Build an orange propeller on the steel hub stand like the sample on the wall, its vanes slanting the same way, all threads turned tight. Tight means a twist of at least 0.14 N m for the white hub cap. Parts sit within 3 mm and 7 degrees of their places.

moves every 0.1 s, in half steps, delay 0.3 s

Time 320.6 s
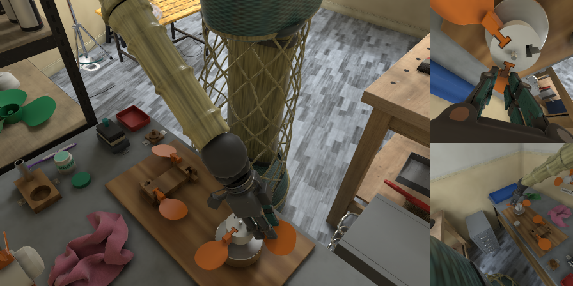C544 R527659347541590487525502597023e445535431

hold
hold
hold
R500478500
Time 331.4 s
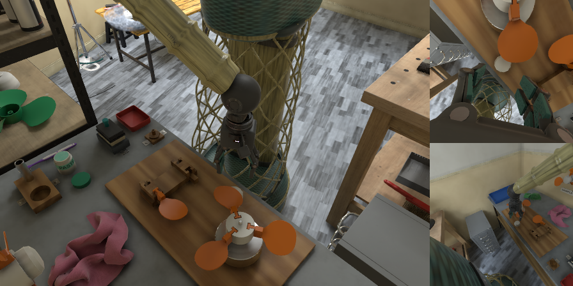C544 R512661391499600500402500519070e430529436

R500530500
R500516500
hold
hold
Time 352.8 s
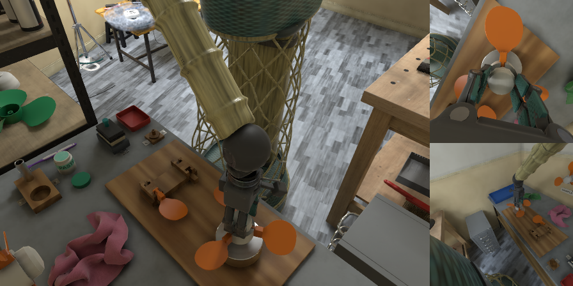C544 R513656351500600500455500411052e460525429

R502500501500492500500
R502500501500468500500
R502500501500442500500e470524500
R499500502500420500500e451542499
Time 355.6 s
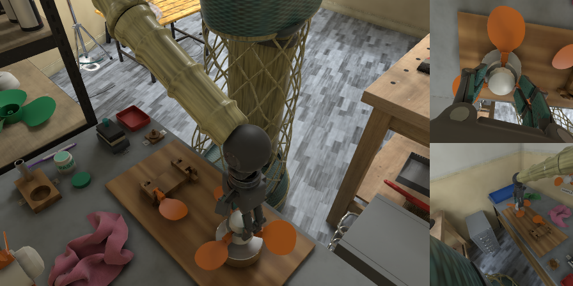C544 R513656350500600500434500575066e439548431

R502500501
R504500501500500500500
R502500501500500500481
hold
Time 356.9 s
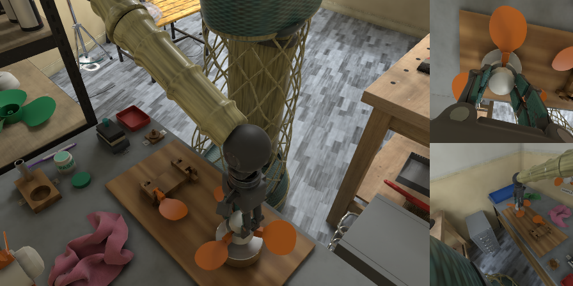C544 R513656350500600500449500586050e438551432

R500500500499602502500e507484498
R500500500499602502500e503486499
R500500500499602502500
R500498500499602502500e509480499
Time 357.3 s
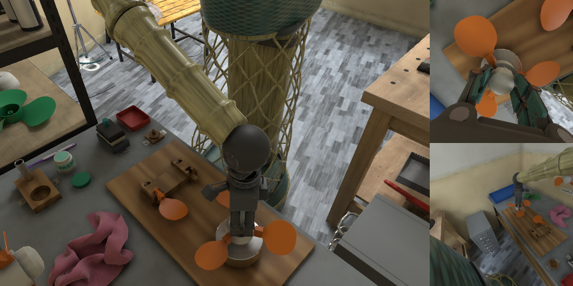C544 R513656350501600500522499598050e440548431

R500498500499602502500
R500498500499604502500e511480498
R500498500499602502500
R500498500499602502500e517480496
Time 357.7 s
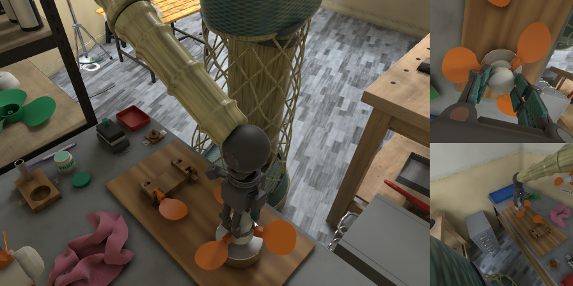C544 R513656350501600500584499554050e441544431

R500498500499602502500
R500498500501602503500e518478498
R500498500501602503500
R500498500501602503500e522476498
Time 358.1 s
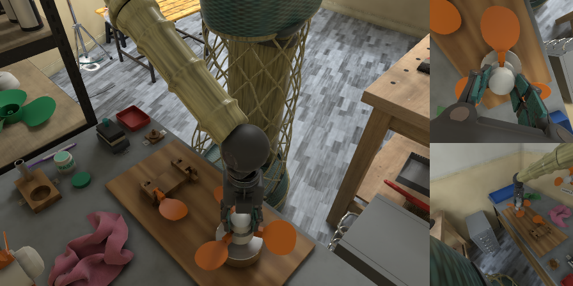C544 R513656350501600500598499479050e444539430

R500498500501604503500
R500498500501604503500e527476497
R500498500501602503500
R500498500502600501500e526476499
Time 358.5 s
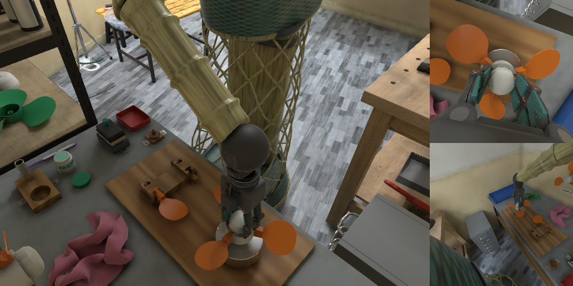C544 R513656350501600499555499417050e448534430

R501498498502590501500
R501498498502574501500e522484500
R501498498500546500500
hold
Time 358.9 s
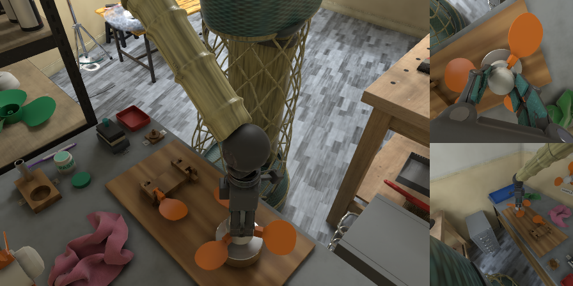C544 R513656351501600499482500402050e454529429

hold
R501498498500500500515
hold
hold
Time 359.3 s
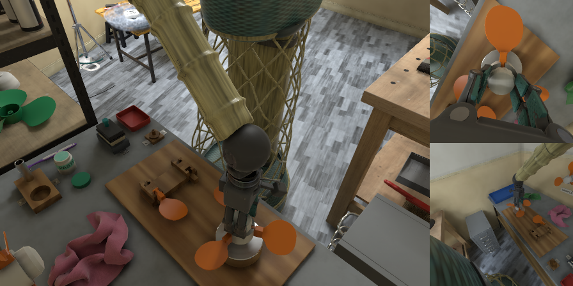C544 R513656351500600500455500411050e456528429

hold
R499498502500498500500
R499498502500480500500
R500500500500456500500e483516500
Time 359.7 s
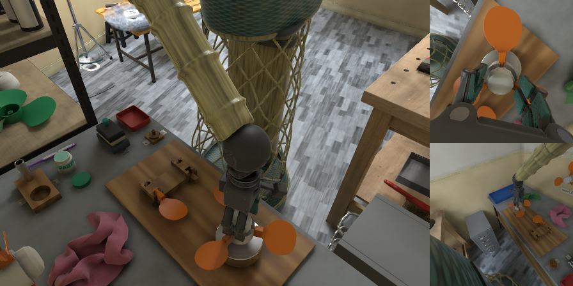C544 R513656350500600500455500411065e456528429

R500502500500432500500
R498500499500412500500e474524501
R501500503500402500500
R501500503500400500500e474528501
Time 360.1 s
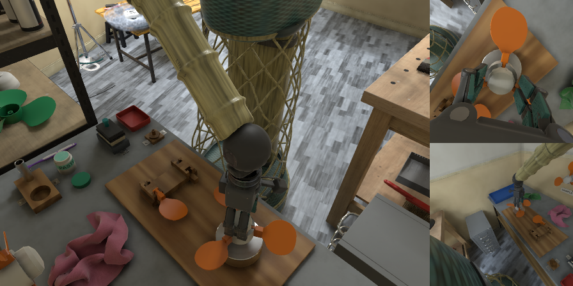C544 R513656350500600500477500403066e453530429

R500500500500402500500
R500502500502402501500e482526502
R500500500500400500500
R500500500500400500500e482524502
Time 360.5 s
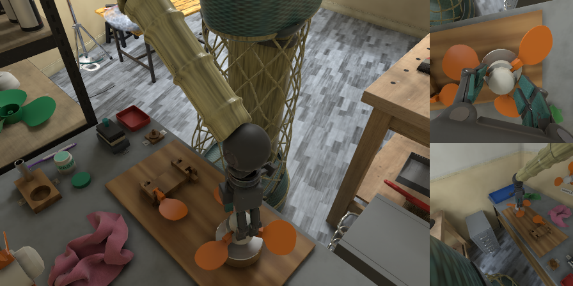C544 R513656350500600499548499412066e448535430

R502500501500400500500
R499500502500400500500e484520503
R500500500500400500500
R500500500500400500500e486520503
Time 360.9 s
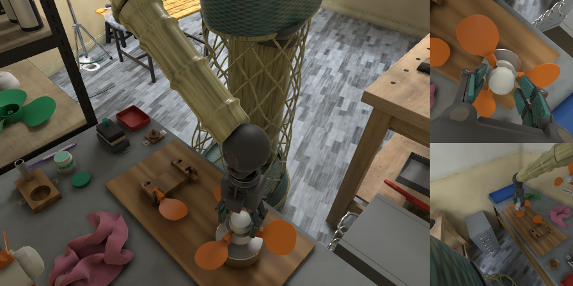C544 R513656350500600500595500469066e444540430

R502500501500400500500
R499502502500400500500
R502500501500400500500e489522502
R502500501500400500500
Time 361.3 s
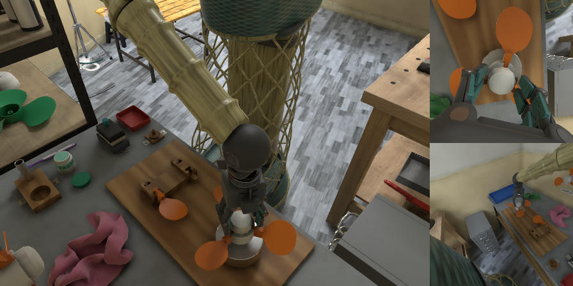C544 R513656350500600500590500544066e441544431

R498500499500400500500
R498500499500400500500
R502500501500402500500
R502500501500402500500
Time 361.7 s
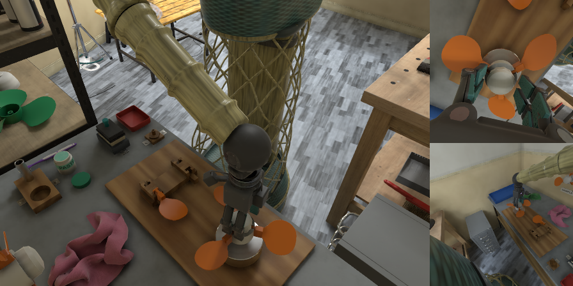C544 R513656350500600500535500594066e439547431

R500500500500412500500
R500500500500428500500
R499500502500456500500
R499500502500484500500
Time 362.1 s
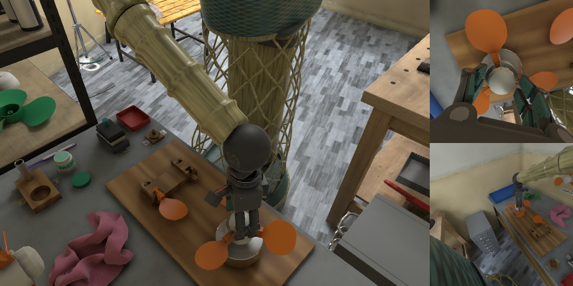C544 R513656350500600500462500592066e439548431

R500498500
R500498500500500500500
hold
R500500500500500500479
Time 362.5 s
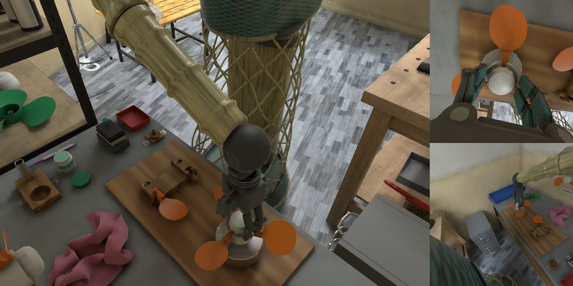C544 R513656351500600500438500579066e439548431

hold
Re488532504
hold
hold
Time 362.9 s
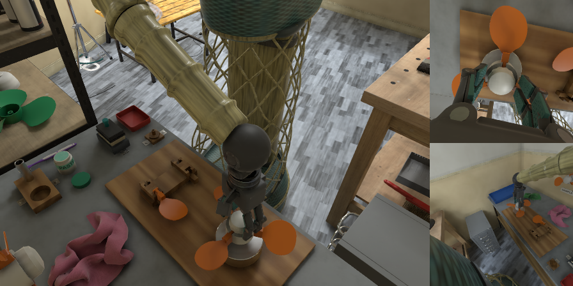C544 R513656350500600500438500579059e439548431

R502500501500518500500
R502500501500544500490
R502500501500568500500e505494498
R500500500500588500500
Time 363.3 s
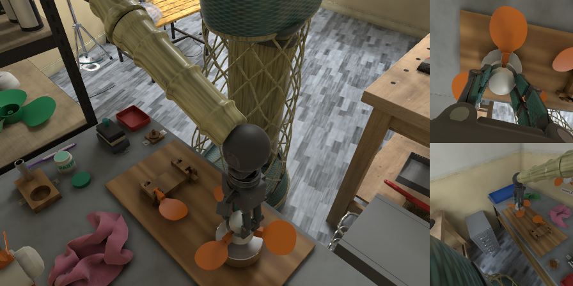C544 R513656350500600500440500580051e438551432

R500500500500598500500e508490496
R500500500499600502500
R500500500499598502500e508488495
R500500500499598502500
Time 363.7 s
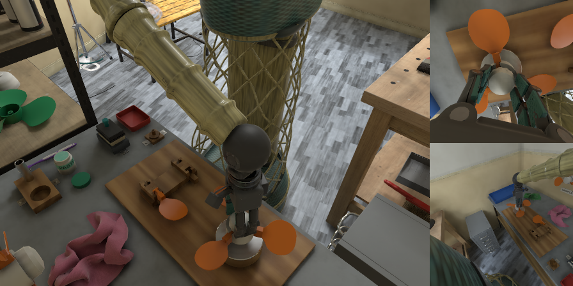C544 R513656350500600500492500600050e439549431

R500500500499600502500e510488497
R500500500499600502500
R500500500499600502500e511482498
R500500500499600502500
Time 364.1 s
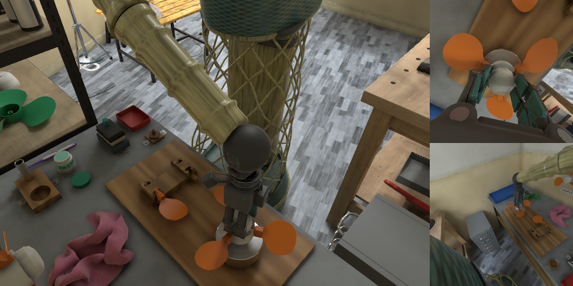C544 R513656350500600500562500578050e440546431

R500500500499600502500e514482497
R500500500499600502500
R500500500499600502500e517482496
R500500500499600502500
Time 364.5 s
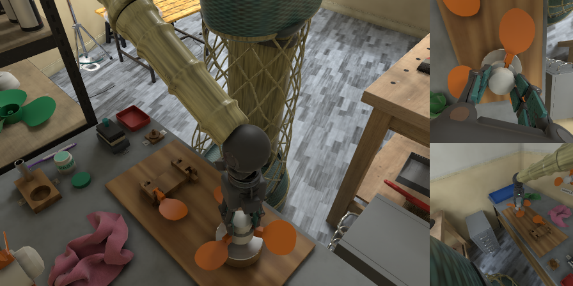C544 R513656350501600500599499514050e443542430

R500500500501598503500e520480497
R501500498501598503500e520484497
R499500497501600503500
R498500499501600503500e525478496
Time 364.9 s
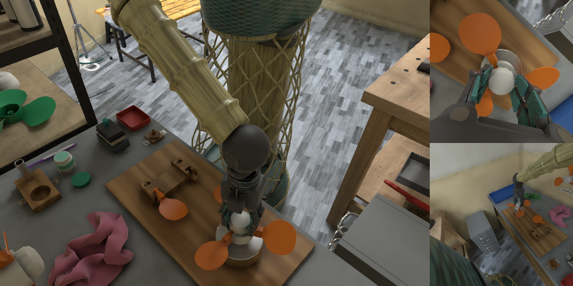C544 R513656350501600500581499442050e446538430

R498498499501600503500
R499498497501600503500e529476498
R499498497501586503500
R499498497499568502500e518488498
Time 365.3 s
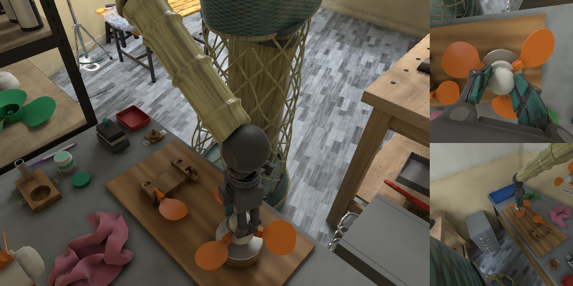C544 R513656351501600500519500402050e450533430

R499498497500544500500
R499498497500522500500
hold
hold
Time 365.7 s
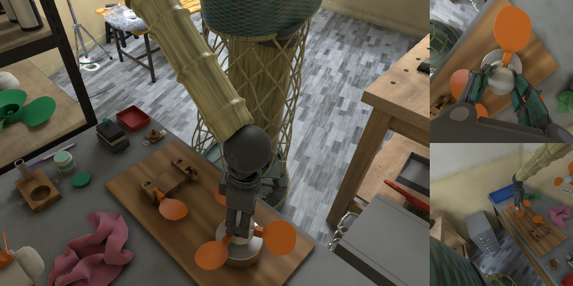C544 R513656351500600500463500407051e454530429

hold
R499498497498506499525
hold
R500500500500504500500
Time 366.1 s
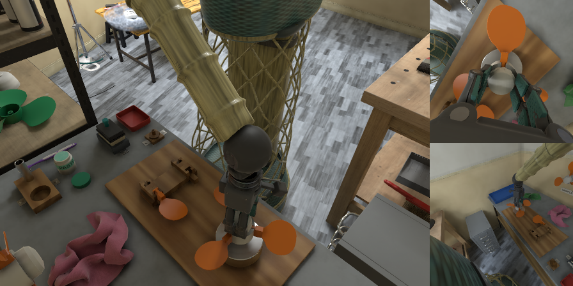C544 R513656351500600500459500409050e454530429

hold
R502494501
R500478500
R500460500
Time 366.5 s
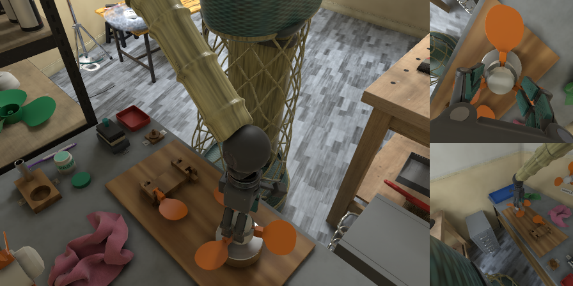C544 R513656350500600500457500410075e455530429

R500442500
R500430500e488456510
R500424500
R500430500
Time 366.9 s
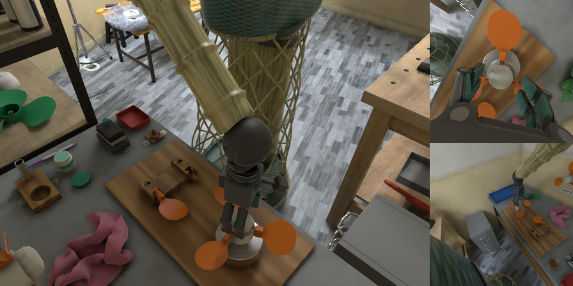C544 R513648350500600500457500410075e454523430

R500444500
R500462500e493480506
R500482500
hold
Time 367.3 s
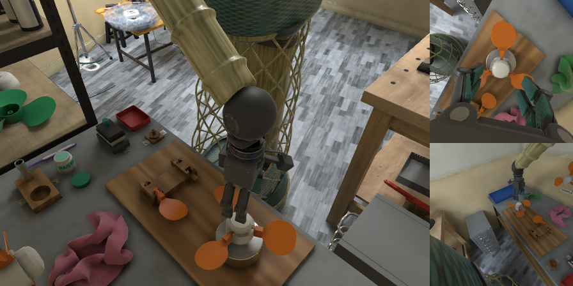C544 R513634350500600500457500410075e452513433

hold
R502500501
hold
hold
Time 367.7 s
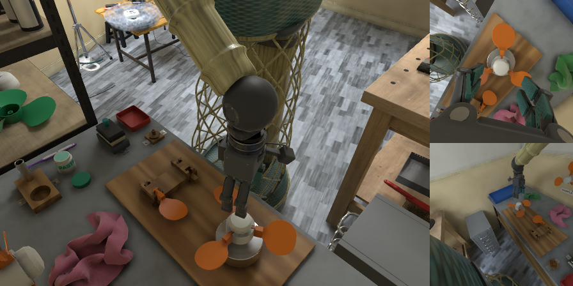C544 R513631350500600500457500410075e452512433

hold
hold
hold
hold
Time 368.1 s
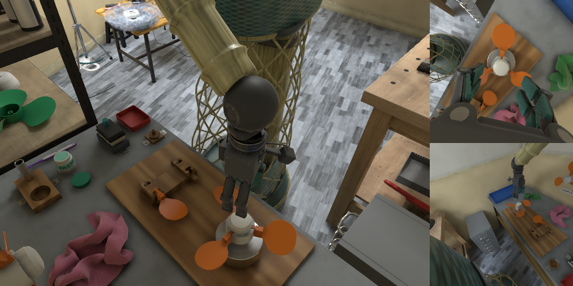C544 R513631350500600500457500410075e452512433

hold
hold
hold
hold
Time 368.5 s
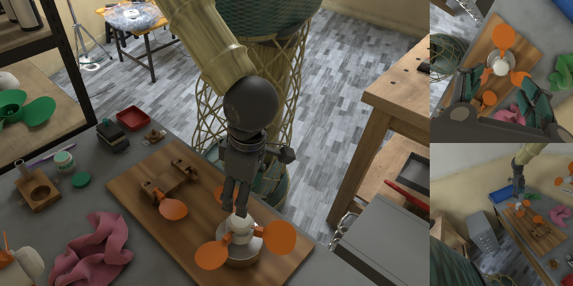C544 R513631350500600500457500410075e452512433

hold
hold
hold
hold
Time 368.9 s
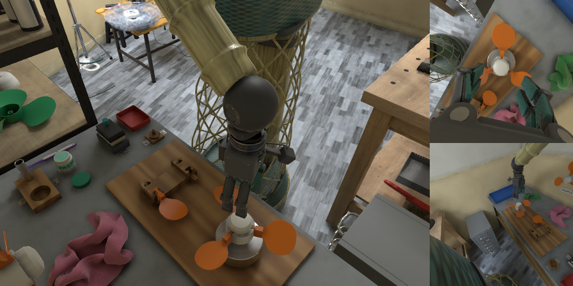C544 R513631350500600500457500410075e452512433

done
